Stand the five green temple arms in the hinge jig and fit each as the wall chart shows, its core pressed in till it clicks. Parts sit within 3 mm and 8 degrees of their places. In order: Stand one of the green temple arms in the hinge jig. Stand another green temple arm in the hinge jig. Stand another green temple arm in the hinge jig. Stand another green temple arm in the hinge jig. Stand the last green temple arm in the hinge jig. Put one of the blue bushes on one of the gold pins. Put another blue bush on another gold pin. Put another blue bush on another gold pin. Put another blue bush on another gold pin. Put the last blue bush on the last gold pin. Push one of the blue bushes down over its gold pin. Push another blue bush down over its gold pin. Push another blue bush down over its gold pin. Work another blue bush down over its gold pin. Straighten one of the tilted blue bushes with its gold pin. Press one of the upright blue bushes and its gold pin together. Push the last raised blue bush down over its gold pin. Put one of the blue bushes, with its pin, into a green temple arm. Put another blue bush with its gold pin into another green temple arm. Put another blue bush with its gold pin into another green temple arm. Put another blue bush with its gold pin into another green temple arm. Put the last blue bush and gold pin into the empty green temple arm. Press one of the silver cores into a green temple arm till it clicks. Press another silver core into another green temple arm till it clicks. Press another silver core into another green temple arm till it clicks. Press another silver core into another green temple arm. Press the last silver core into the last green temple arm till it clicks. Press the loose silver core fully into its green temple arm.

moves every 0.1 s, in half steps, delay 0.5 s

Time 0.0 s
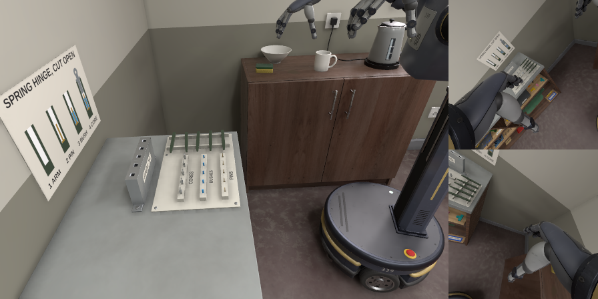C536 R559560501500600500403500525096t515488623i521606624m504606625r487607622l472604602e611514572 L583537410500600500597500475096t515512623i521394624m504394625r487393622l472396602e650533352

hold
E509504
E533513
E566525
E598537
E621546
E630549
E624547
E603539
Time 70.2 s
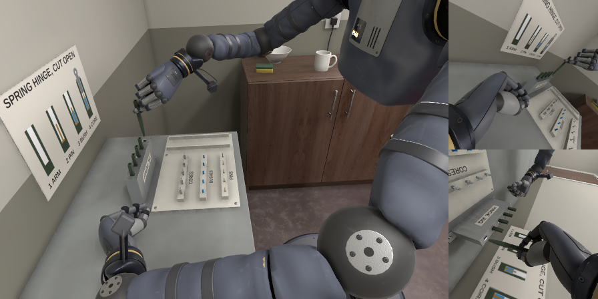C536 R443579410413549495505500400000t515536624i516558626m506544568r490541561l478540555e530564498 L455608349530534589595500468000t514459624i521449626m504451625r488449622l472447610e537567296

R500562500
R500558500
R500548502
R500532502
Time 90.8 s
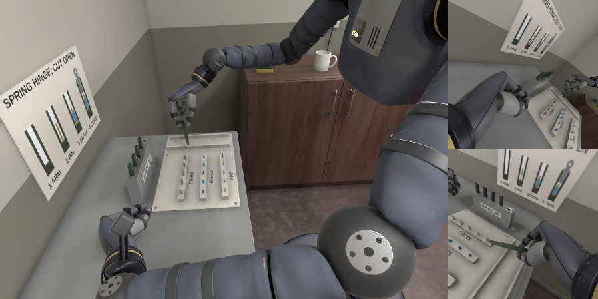C536 R463606436494594466406484470000t515536625i516557626m507544568r490541561l479540555e554573505 L455608349530534589595500468000t514461623i521451625m504451625r488449622l472447610e537567296

R488460473530470534500
R488458473530470534500
R488458473528468535500
R488460473528468533500
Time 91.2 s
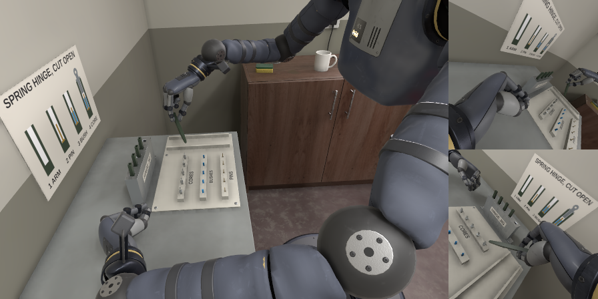C536 R460596431475595484423470444000t515536625i516557626m507544568r490541561l479540555e548571505 L455608349530534589595500468000t514461623i521451625m504451625r488449622l472447610e537567296

R487462475528470533500
R482466473528470535500
R480474471528470535500
R476484467528470535500t502506499
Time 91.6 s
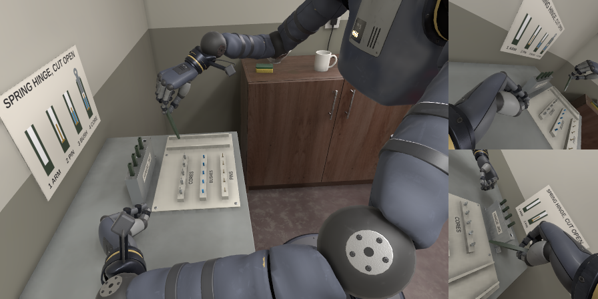C536 R456587425452588496447468422000t515536624i516557626m507544568r490541561l479540555e542567505 L455608349530534589595500468000t514461623i521451625m504451625r488449622l472447610e537567296

R472492465528470533500
R472502469526472529500
R474506473519478525500
R483508481513486517500
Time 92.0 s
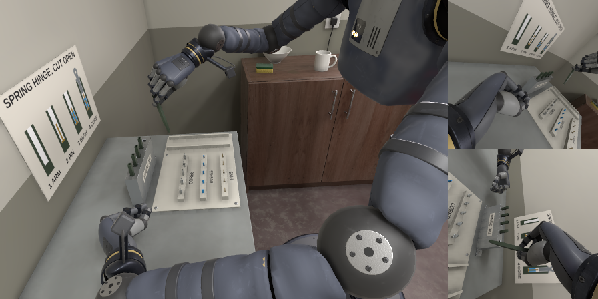C536 R451578418429571501478479405000t515536625i516557626m507544568r490541561l479540555e535562504 L455608349530534589595500468000t514461623i521451625m504451625r488449622l472447610e537567296

R491510490509492510500
R496508496504496504500
R500504500
R500502500
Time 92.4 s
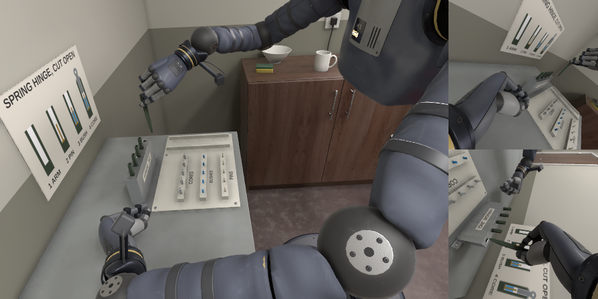C536 R444577411415553497501496400000t516536625i516557626m507544568r490541561l479540555e529559501 L455608349530534589595500468000t514461623i521451625m504451625r488449622l472447610e537567296

R500502500
hold
hold
hold
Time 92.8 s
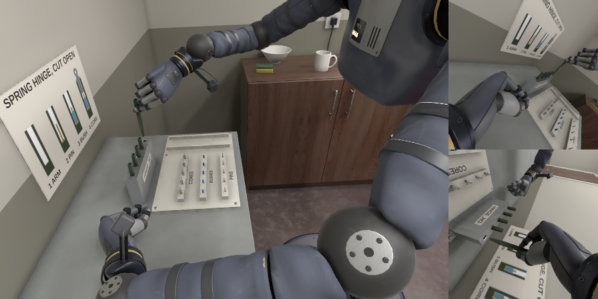C536 R443578410413550495505500400000t516536625i516557626m507544568r490541561l479540555e528559500 L455608349530534589595500468000t514461623i521451625m504451625r488449622l472447610e537567296

R500504500
R500508500
R500516500502500500500t500507498
R500526500
R500538500
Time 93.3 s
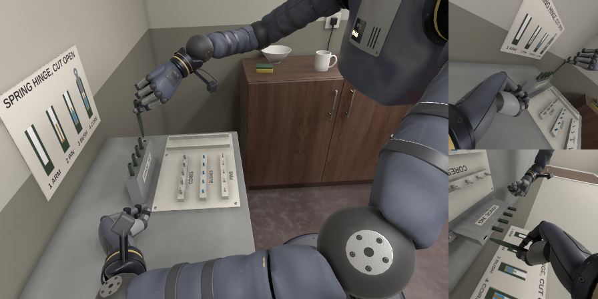C536 R443579410413550495505500400000t516536625i516557626m507544568r490541561l479540555e528559500 L455608349530534589595500468000t514461623i521451625m504451625r488449622l472447610e537567296

R502546500
R500552500
R500558500
R500554500
